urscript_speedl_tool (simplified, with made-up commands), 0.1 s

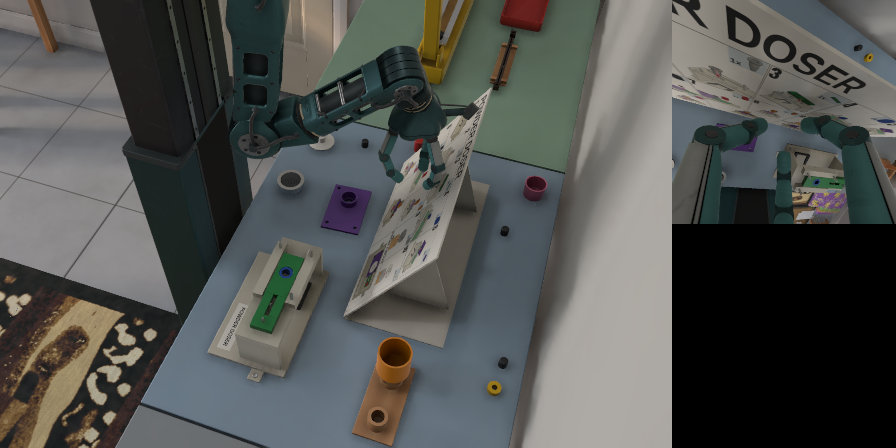R 145 944 862, 6 97 -23, -46 -18 -87, 46, tips 0 -31 152, 27 16 152, -27 16 152. Base. Camera 1159, 0 78 62, 100 0 0

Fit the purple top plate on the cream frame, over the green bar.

speedl(in_tool([-0.064, -0.137, 0.013, 0.00, 0.02, -0.65]), a=5)
rq_move(176)
set_thumb([0.000, 0.000, 0.000])
set_index([0.000, 0.000, 0.000])
set_middle([0.000, 0.000, 0.000])
set_base([0.000, 0.000, 0.00])
